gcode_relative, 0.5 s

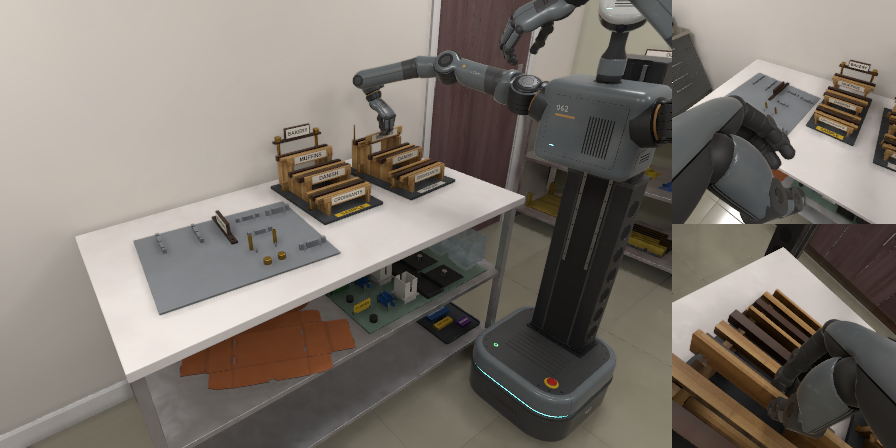R 196 -762 182, -5 -17 -98, -17 97 -16, 2, tips 17 36 123, 24 56 125, 6 55 124, -13 53 121. L 467 -4 591, -40 -34 -85, -76 64 10, 29, tips 17 -24 123, 26 -70 125, 6 -70 124, -15 -70 121. Base. Camera 1383 597 728, -49 -72 -48, -82 58 -3

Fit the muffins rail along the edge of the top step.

T1 G91 G1 X-0.3 Y0.3 Z-7.8 A0.0 B0.0 C0.0 S0.0
T2 G91 G1 X0.0 Y0.0 Z0.0 A0.0 B0.0 C0.0 S29.1
